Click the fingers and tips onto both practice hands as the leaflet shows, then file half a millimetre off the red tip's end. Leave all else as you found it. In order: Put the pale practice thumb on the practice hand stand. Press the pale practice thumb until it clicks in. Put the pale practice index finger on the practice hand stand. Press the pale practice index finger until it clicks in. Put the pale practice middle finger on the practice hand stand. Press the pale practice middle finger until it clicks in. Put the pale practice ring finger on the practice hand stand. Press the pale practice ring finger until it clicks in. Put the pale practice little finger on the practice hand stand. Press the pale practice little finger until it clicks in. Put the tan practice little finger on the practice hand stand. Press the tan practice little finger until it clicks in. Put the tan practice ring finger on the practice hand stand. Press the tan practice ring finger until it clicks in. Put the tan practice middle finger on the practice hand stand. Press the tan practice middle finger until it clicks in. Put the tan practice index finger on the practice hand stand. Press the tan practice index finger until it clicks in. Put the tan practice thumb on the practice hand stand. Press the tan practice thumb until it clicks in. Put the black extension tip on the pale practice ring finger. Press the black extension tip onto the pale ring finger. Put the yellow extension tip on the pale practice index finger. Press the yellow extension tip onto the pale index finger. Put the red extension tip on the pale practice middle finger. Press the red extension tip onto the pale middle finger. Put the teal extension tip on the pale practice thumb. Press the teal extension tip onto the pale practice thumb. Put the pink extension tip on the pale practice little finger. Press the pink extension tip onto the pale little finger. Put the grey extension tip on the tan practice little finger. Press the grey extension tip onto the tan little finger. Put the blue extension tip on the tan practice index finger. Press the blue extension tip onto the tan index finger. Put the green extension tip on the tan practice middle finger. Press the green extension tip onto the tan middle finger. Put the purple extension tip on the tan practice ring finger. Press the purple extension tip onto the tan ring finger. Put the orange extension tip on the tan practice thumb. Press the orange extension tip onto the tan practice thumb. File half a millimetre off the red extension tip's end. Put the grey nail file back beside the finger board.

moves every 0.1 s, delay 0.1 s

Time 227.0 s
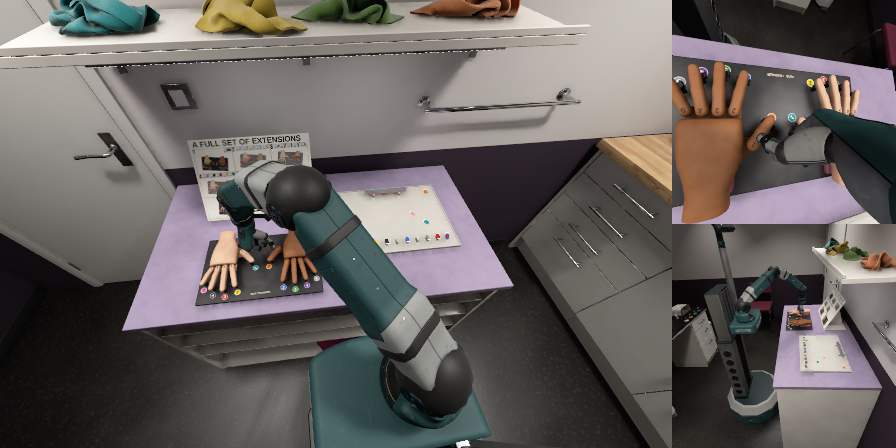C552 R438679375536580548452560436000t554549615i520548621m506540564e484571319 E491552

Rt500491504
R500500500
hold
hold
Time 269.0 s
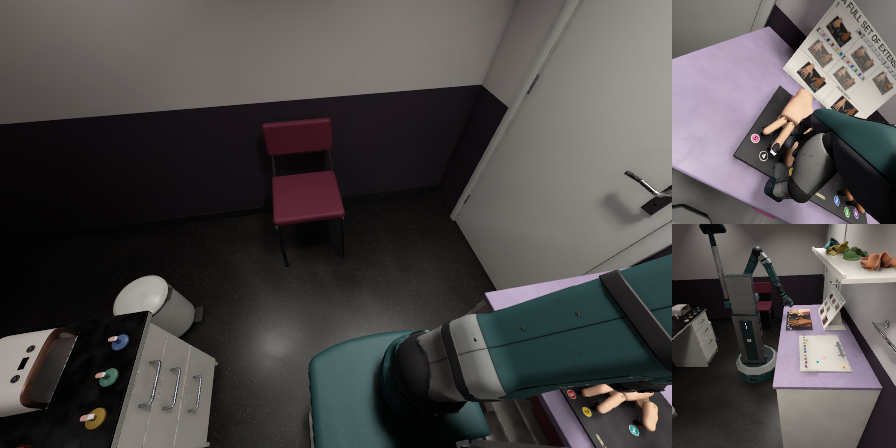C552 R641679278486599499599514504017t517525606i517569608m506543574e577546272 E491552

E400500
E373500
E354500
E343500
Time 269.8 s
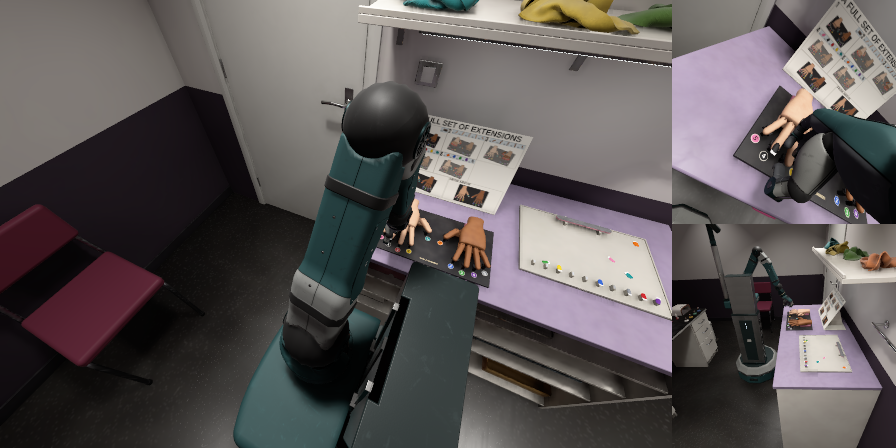C552 R531679381494599487546514588017t517525606i517569608m506543574e504546322 E431552

E421500
E454500
hold
hold
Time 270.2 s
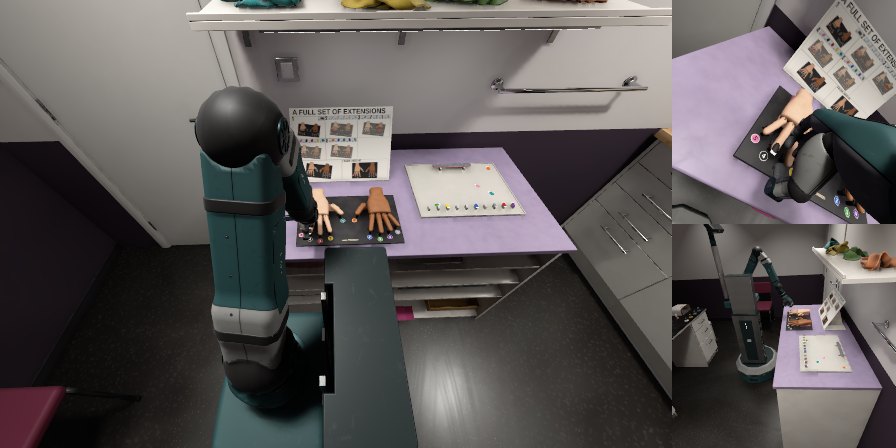C552 R471679382499599486508514599017t517525606i517569608m506543574e469546318 E408552

hold
hold
hold
hold
R496499510500499500500t500499500i500502500
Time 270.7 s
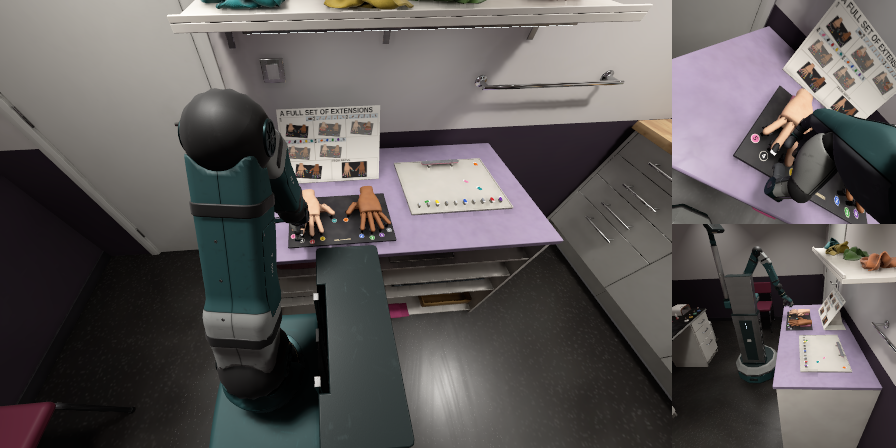C552 R467679381499599486505514599017t517525606i517569608m506543574e466546317 E406552

R491499522502498500500
R485499538504496500500
R481498550506495500500
R478497555507495500500
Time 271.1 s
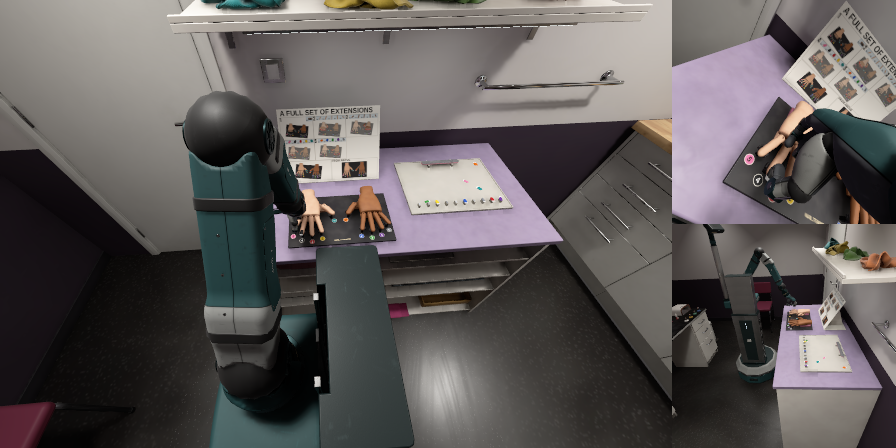C552 R462678393500599489501511599018t517524606i517571608m506543574e465548322 E406552

R478497554507495500500
R482498545506496500500
R486498534504498500500
R490498522503499501500
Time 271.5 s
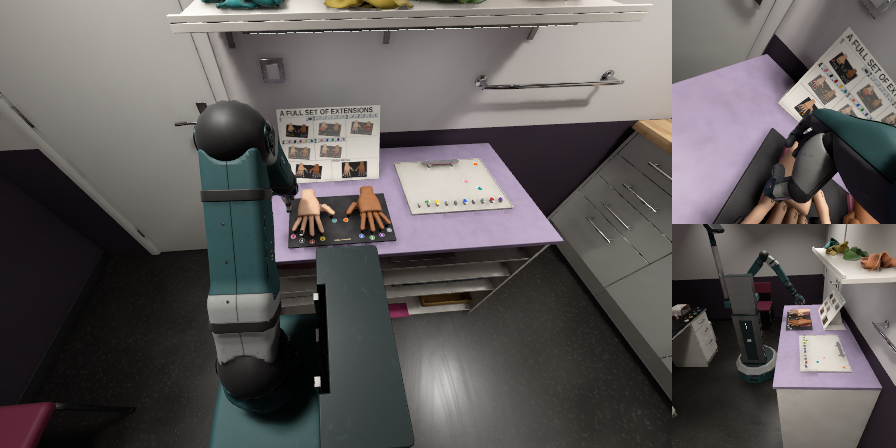C552 R454678415501600498495503600018t517524606i517571608m506543574e462555331 E406552

R494499513
R497500506
hold
hold
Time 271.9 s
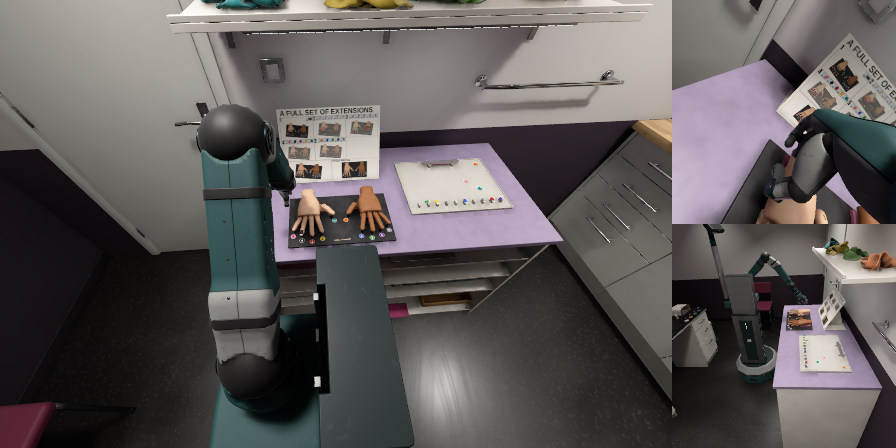C552 R452677420500600499494501600018t517524606i517571608m506543574e461558334 E406552

R500499500
hold
B496500500
B490500500
B482500500
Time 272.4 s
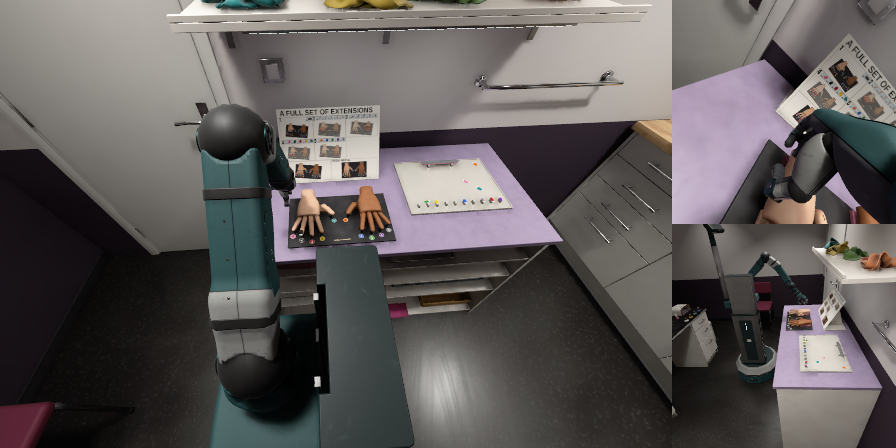C552 R452677420500600500494501600018t517524606i517571608m506543574e461558334 E406552

B475500499
R500500500 B468500500
B461500500
B455500500
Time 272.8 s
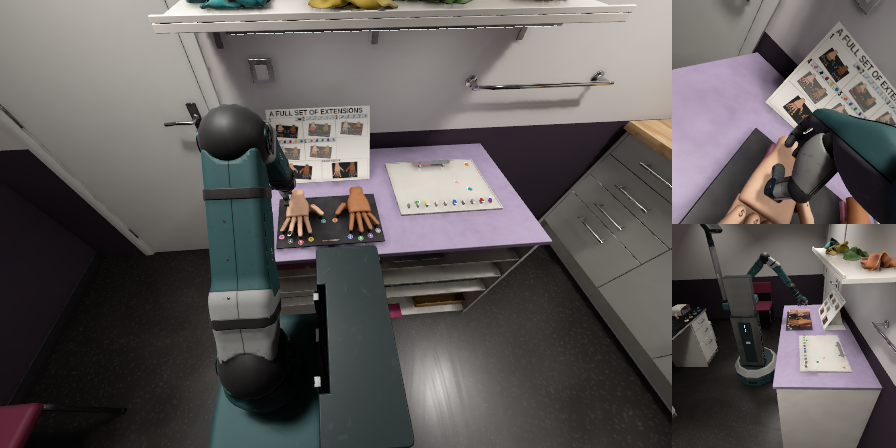C552 R452677420500600500494500600018t517524606i517571608m506543574e461558334 E406552

B449500500
B444500500
B439500500
B436500500
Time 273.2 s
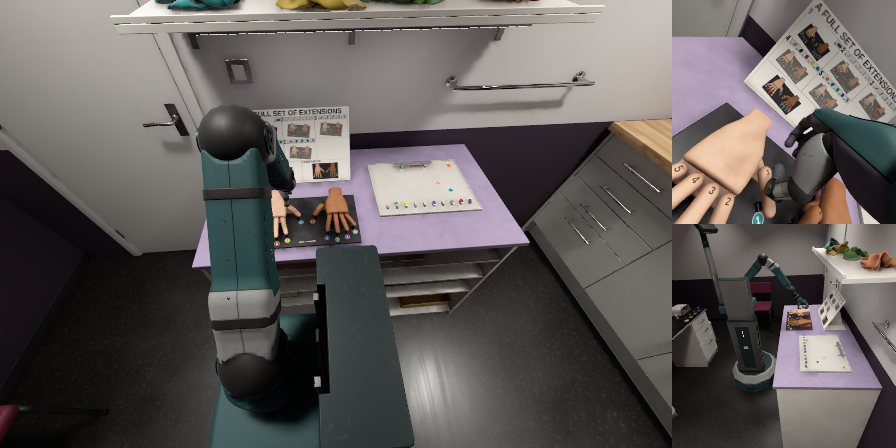C552 R452677420500600500494501600018t517524606i517571608m506543574e458558334 E406552

B433500500
B430500500
B428500500
B427500500
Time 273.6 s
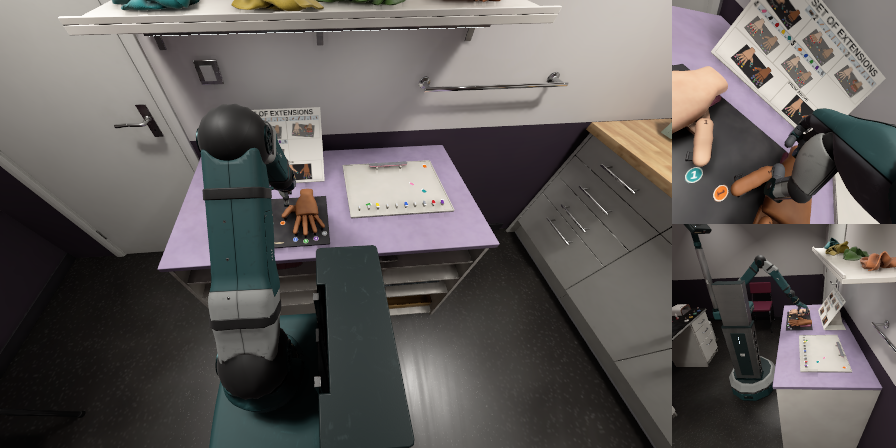C552 R452677420500600499494501600018t517524606i517571608m506543574e461558334 E406552

B428500500
B428500500
B430500500
B432500500
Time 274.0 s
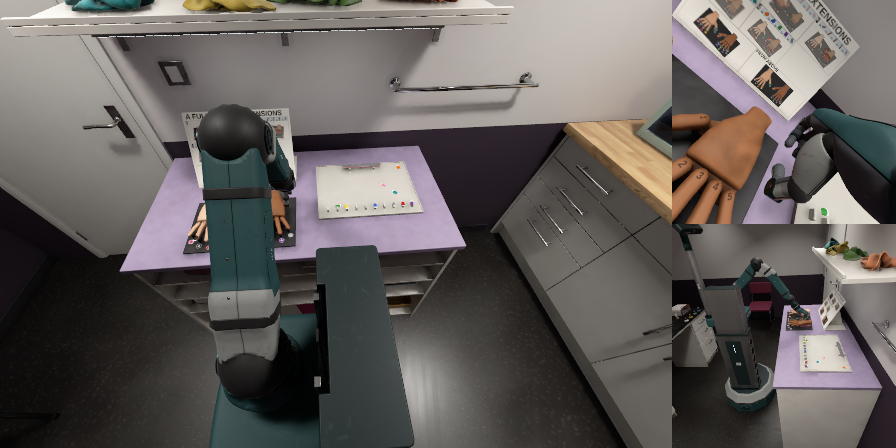C552 R452677420500600499494501600018t517524606i517571608m506543574e457558333 E406552

B435500500
B438500500
B443500500
B448500500
